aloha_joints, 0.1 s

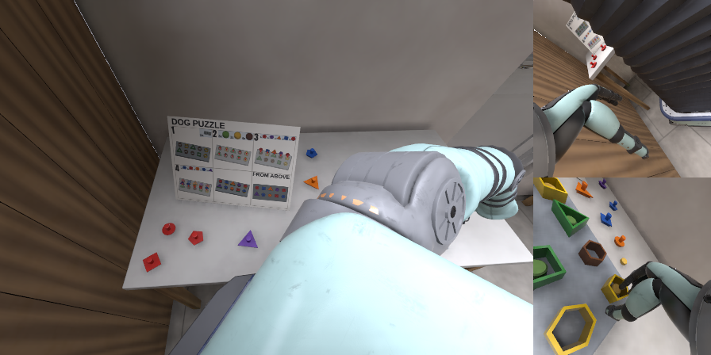R joints -41 66 -71 35 55 72 31, -190 -694 812, 0 1 -100, 83 -55 0, 22, tips 12 15 104, 12 63 105, 6 37 63. L joints -53 16 18 121 93 -81 -64, 67 330 814, 0 0 -100, -62 79 0, 81, tips 13 10 103, 18 -89 104, 3 -90 105. Torso joints 352. Base. Head -55 52. Camera 46 -63 1475, 33 -50 -80, -82 -57 2
[-0.917, 0.272, 0.312, 2.113, 1.627, -1.405, -1.118, 1.00, 0.013, 0.010, 0.103, 0.018, -0.089, 0.104, 0.003, -0.090, 0.105, -0.709, 1.150, -1.240, 0.620, 0.955, 1.257, 0.548, 0.27, 0.012, 0.015, 0.104, 0.012, 0.063, 0.105, 0.006, 0.037, 0.063, 0.352, 0.000, 0.000, 0.000, -0.958, 0.908]

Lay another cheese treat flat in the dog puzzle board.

[-0.917, 0.272, 0.312, 2.113, 1.627, -1.405, -1.118, 1.00, 0.013, 0.010, 0.103, 0.018, -0.089, 0.104, 0.003, -0.090, 0.105, -0.684, 1.108, -1.249, 0.552, 0.939, 1.253, 0.574, 0.28, 0.012, 0.015, 0.104, 0.012, 0.063, 0.105, 0.006, 0.037, 0.062, 0.352, 0.000, 0.000, 0.000, -0.958, 0.908]
